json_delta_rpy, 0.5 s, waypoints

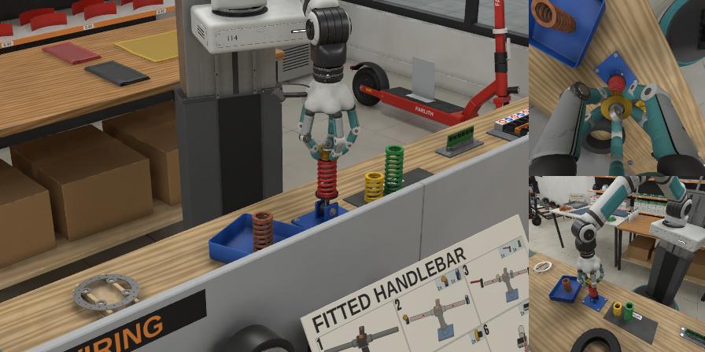R 700 0 167, 0 0 -100, -35 94 0, 39, tips 0 -28 147, 26 -9 146, 17 22 146, -16 22 146, -27 -8 147. Camera 2230 -593 878, -87 26 -42, 30 95 -2

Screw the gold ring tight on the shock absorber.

{"arm": {"position": {"x": -0.1, "y": 0.0, "z": 1.1}, "rotation": {"roll": 0.3, "pitch": 0.5, "yaw": -60.7}, "grip": 0.16, "thumb": {"thumb_x": 0.0, "thumb_y": 26.8, "thumb_z": -14.5}, "index": {"index_x": -33.1, "index_y": 12.1, "index_z": -22.0}, "middle": {"middle_x": -23.1, "middle_y": -27.9, "middle_z": -22.0}, "ring": {"ring_x": 20.4, "ring_y": -27.5, "ring_z": -22.2}, "little": {"little_x": 35.6, "little_y": 8.6, "little_z": -23.0}}}
